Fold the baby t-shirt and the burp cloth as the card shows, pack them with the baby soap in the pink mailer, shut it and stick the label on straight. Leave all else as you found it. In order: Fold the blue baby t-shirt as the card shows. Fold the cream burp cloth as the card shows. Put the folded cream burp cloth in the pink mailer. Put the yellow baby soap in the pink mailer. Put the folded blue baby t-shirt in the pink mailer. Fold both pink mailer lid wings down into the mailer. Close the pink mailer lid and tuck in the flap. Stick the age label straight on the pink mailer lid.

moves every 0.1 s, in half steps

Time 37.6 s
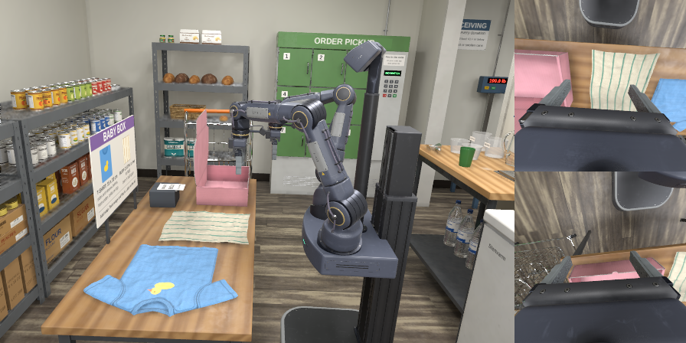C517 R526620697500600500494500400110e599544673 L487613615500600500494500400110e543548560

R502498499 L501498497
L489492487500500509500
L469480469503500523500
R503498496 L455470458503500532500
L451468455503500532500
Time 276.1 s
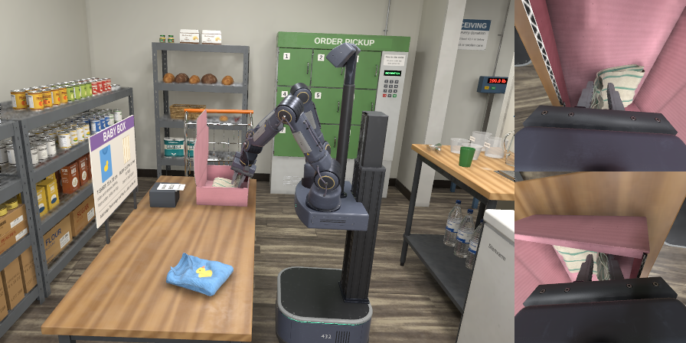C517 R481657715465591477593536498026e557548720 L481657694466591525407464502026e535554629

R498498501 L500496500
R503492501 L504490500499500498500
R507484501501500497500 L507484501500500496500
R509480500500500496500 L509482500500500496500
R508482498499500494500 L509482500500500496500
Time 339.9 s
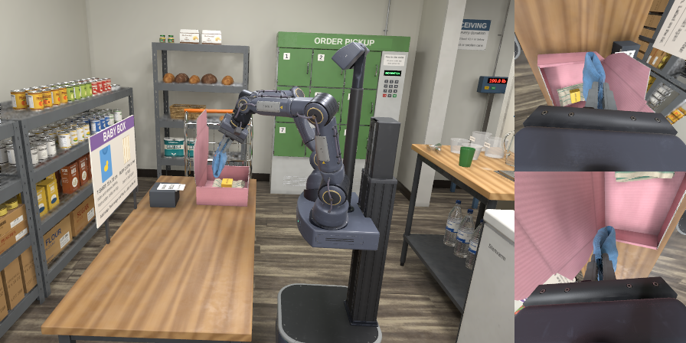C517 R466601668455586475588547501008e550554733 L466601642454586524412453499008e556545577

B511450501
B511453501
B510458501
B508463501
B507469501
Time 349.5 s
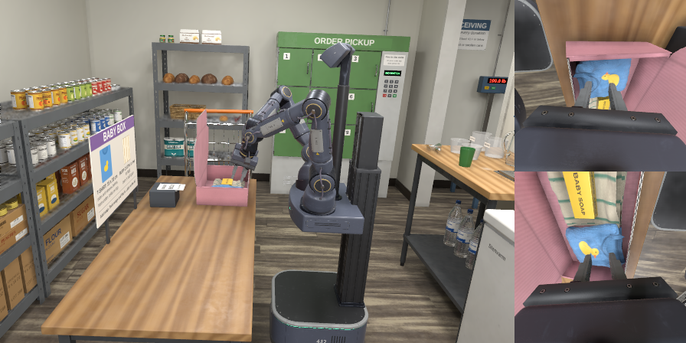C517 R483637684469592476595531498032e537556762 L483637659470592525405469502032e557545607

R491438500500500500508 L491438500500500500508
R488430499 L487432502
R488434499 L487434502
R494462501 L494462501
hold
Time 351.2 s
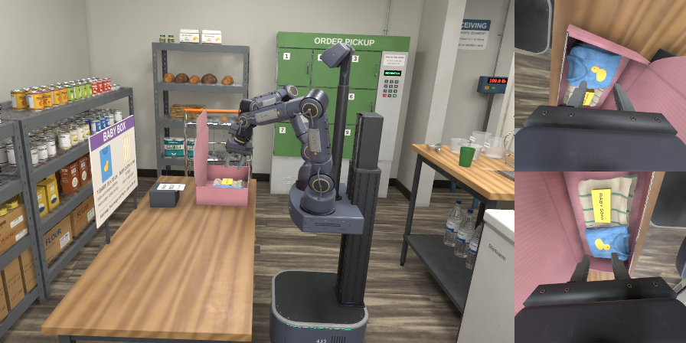C517 R478617697473592473596528498040e546554769 L477626661473595516407478470054e555545609

R491478545495500498500 L493508508500464491500
R490478543495498498500 L493508508500464491503
R492478542496498497500 L493508508502466490500
R493478544496500496500 L494508505502466490503
R493478544496500496500 L495508507502466490500
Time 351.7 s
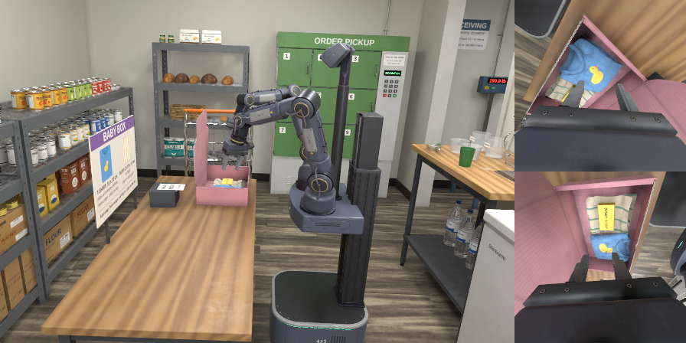C517 R475611709476592468597525497043e552554774 L475628663478597509420487441060e548546613

R493478544496498497500 L495508509500466491504
R490478543496498497503 L493508508500464491500
R490478543496500497500 L495510507502466490503
R493478544496500497500 L493510508502466490500
R493478544496500497500 L495508507500466491503
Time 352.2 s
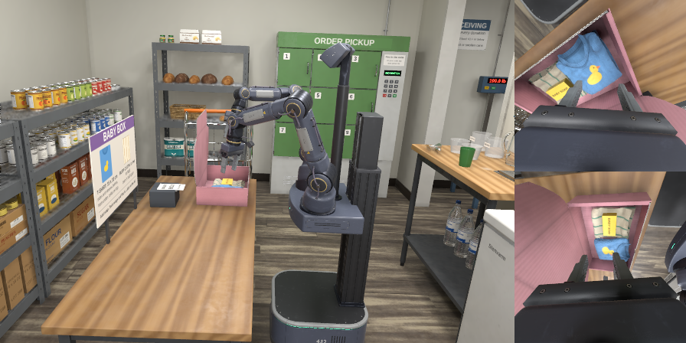C517 R472605721478591465597522497046e554555776 L473631665485599503443494418070e542547619

R492478542496500497500e495512516 L495508507500466491500
R492478542496498497500e493512517 L495508507502464490504
R491478545496498496500 L493508508502464490500
R492478542496500496500 L495508507501466493503
R492478542496500497500 L495508507500466491500
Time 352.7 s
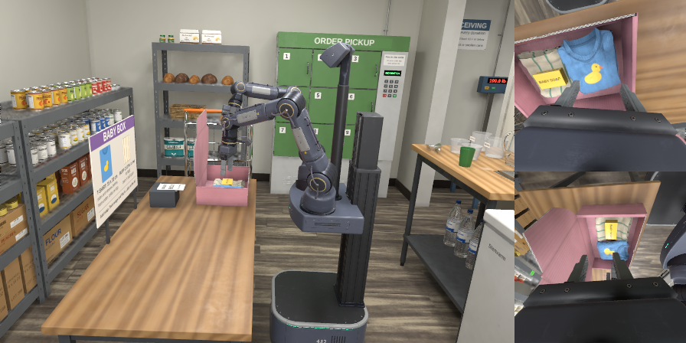C517 R469600733482590461598518497046e553558780 L471634668493600500473498404077e536549624

R494478541496498497503 L495508509502468490503
R492478542496498497500 L493508508502466490500
R490478543496500497500 L495510507501468493500
R492478542496500497500 L495528507500480496500
R494478541496500497500 L493546504
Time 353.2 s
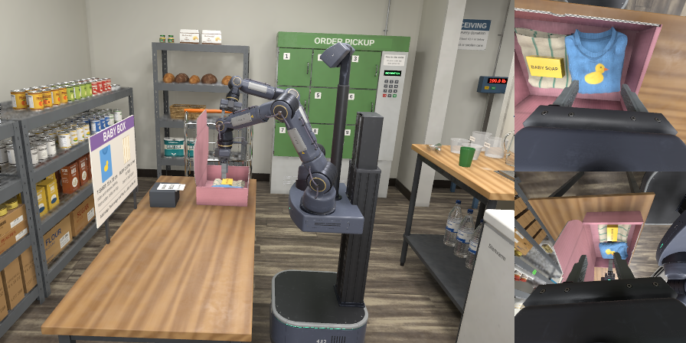C517 R466594745485589457599516497049e551560782 L468639670500600500498500400080e530552629

R492478542496498497500 L492556502
R492478538496498497500 L492556502
R495488522 L493554504
L494552501
R504498498 L497540499
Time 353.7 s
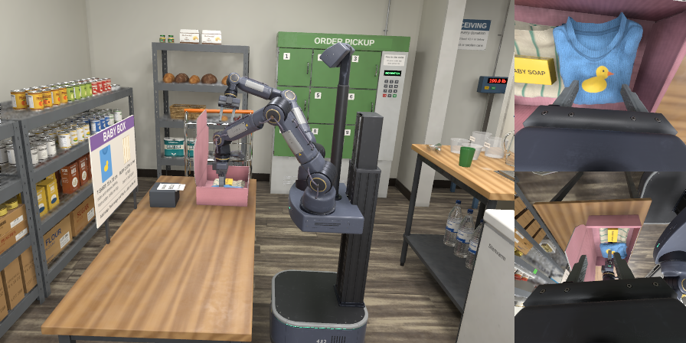C517 R465591752486588455599514498049e547563783 L466654671500600500498500400080e523556632

L499528498
L502524499
L502522499
L502522499
L502522499
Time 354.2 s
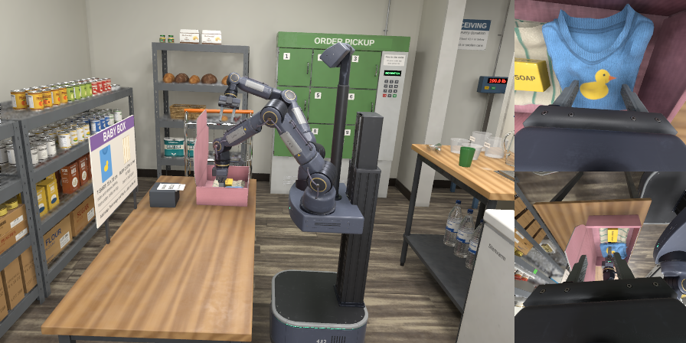C517 R465590752486588455599514498049e547563783 L466661671500600500498500400080e520559634

L502514499
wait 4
R501498497
hold
R501498497
hold
hold
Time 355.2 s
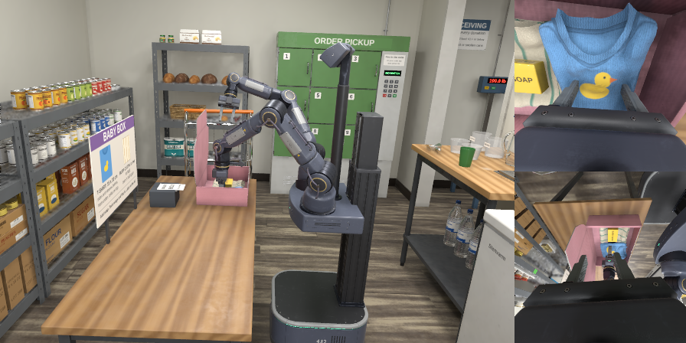C517 R464590751486588455599514498049e547563783 L466662671500600500498500400080e519559634

L496500497
L490500498
L487502500
L487502500
L486500498
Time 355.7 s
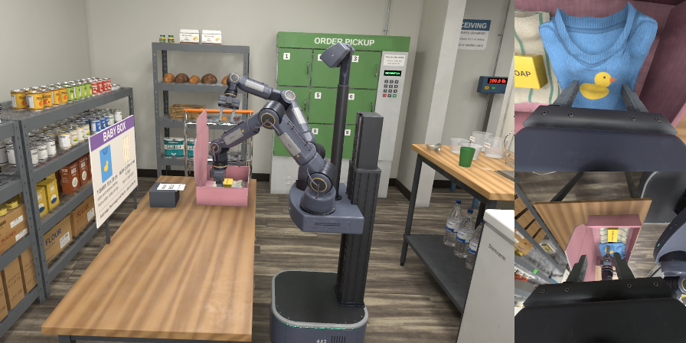C517 R464590751486588455599514498049e547563783 L463662671500600500498500400080e518560635

L487500497
L486500498
L488500499
L493500499
hold
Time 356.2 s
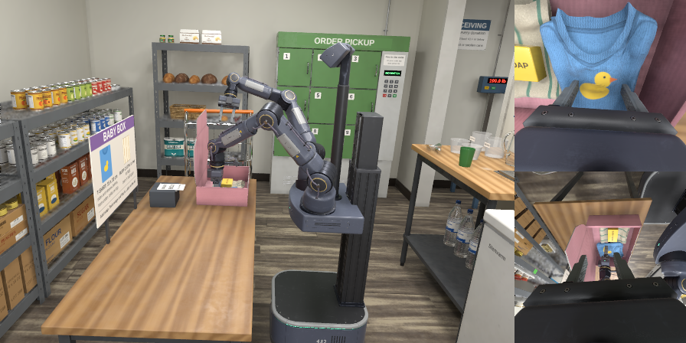C517 R464590751486588455599514498049e547563783 L460662671500600500498500400080e516562635

hold
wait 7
L499488498
L499474498
L502468499
L504464498500502500500
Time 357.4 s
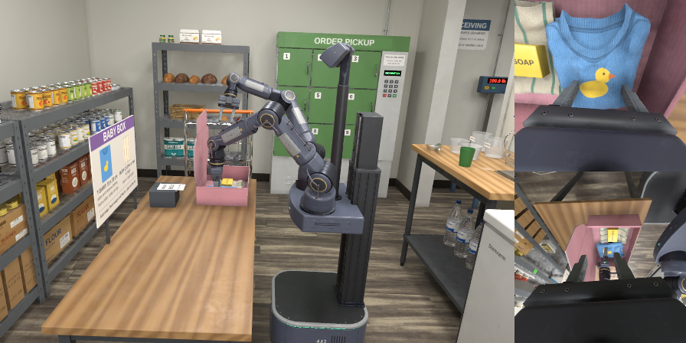C517 R464590751486588455599514498049e547563783 L460658671500600500498500400080e518561634

L509450496500506500500
L515438495500512500500
L519430493500516500500
L519430493500516500500
L519430493500514500500
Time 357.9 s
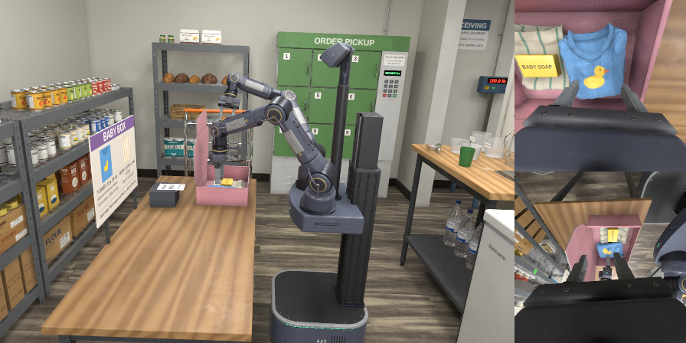C517 R464590751486588455599514498049e547563783 L463642670500600500487500401080e525555630

L515434490500516500497
L510450479502524504500
L502470468504530509500
L497478462507532510500
L496476460507532510495
